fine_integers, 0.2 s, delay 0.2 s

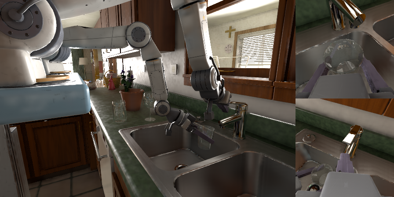R 876 -109 321, 77 31 -56, 37 -93 -1, 0. L 848 -54 186, 74 -33 -58, -41 -91 0, 66. Camera 344 -543 503, 40 89 -21, 91 -42 -2
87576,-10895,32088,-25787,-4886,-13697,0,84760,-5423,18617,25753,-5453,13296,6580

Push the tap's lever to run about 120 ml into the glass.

89932,-9996,32042,-25783,-4912,-13706,30,88142,-9889,17404,25747,-5522,13304,5580
